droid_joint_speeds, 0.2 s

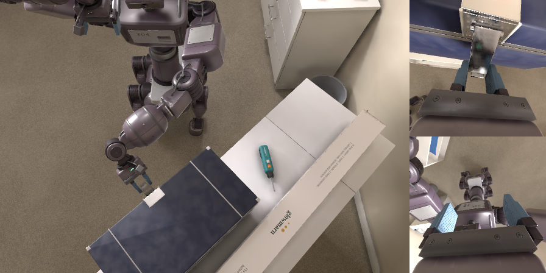R joints 160 65 -88 99 -38 105 -107, 449 -97 555, 0 0 -100, 0 -100 0, 94. L joints 114 19 -91 48 -121 86 -81, 860 12 189, 54 50 -67, 68 -73 1, 36. Torso joints 176. Camera 1157 241 1306, -41 0 -91, -2 100 0

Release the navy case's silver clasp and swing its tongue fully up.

[0.00, -0.01, 0.00, 0.00, 0.00, 0.00, 0.00, 0.00, 0.04, 0.07, 0.39, -0.17, 0.53, 0.08, -0.40, 0.67, 0.000]
